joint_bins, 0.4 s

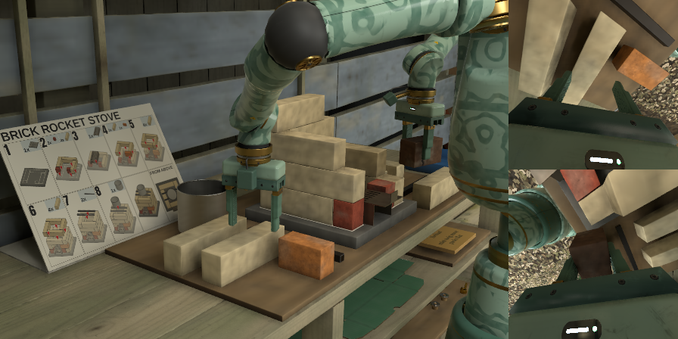R joints 86 39 -116 128 -138 82 -3, 302 -149 161, 0 1 -100, 96 -29 -1, 49. L joints 78 62 -110 100 -124 69 -48, 400 357 109, 0 0 -100, -96 -29 0, 76. Torso joints 426. Base. Camera -297 1232 528, 60 -75 -27, -78 -62 0

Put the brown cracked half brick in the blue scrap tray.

128 188 123 119 136 110 121 90 128 135 127 152 112 133 205 176 128 128 128 128
